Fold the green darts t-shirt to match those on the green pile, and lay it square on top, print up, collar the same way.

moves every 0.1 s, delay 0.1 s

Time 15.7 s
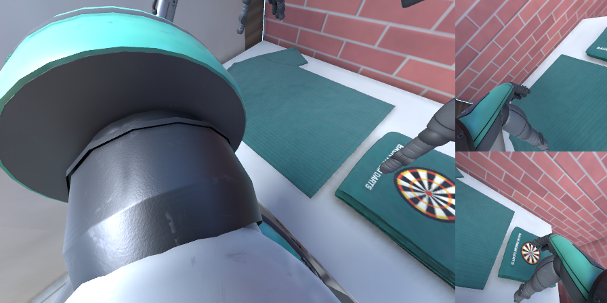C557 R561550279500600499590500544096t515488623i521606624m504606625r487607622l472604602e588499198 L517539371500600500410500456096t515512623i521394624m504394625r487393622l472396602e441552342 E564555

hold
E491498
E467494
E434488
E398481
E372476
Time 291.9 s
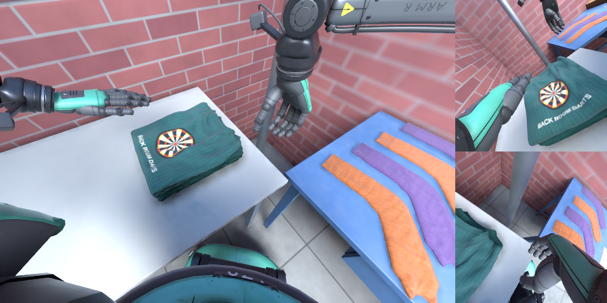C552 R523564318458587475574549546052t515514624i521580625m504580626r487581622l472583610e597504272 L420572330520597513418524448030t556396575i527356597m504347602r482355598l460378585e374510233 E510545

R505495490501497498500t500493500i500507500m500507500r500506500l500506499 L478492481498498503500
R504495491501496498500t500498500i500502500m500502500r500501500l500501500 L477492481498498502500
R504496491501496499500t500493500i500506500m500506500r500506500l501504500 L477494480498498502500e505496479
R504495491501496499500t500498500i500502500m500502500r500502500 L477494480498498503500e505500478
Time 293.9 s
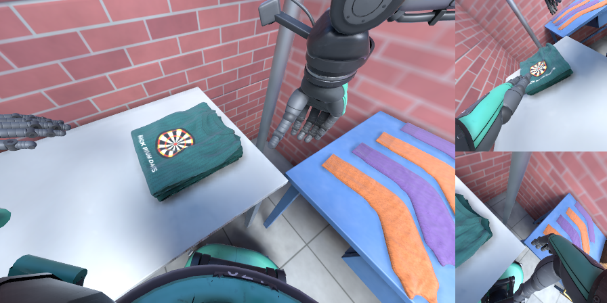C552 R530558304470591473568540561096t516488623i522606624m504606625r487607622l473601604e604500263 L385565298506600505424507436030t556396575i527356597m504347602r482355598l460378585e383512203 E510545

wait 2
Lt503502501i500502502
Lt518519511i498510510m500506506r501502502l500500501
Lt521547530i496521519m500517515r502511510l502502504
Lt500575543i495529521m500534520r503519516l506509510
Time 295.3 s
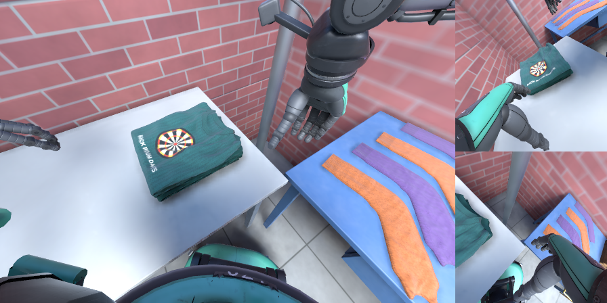C552 R530558304470591473568540561096t516488623i522606624m504606625r487607622l473601604e604500263 L385565298506600505424507436096t516512623i522394624m505393625r487393622l473399604e383512203 E510545

hold
hold
hold
hold
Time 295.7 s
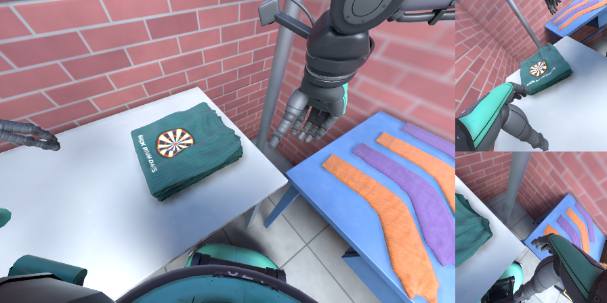C552 R530558304470591473568540561096t516488623i522606624m504606625r487607622l473601604e604500263 L385565298506600505424507436096t515512623i522394624m505393625r487393621l473399604e383512203 E510545

hold
hold
hold
hold
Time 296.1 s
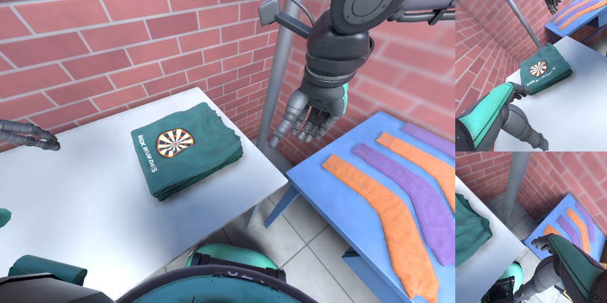C552 R530558304470591473568540561096t516488623i522606624m504606625r487607622l473601604e604500263 L385565298506600505424507436096t515512623i522394624m505393625r487393621l473399604e383512203 E510545

done
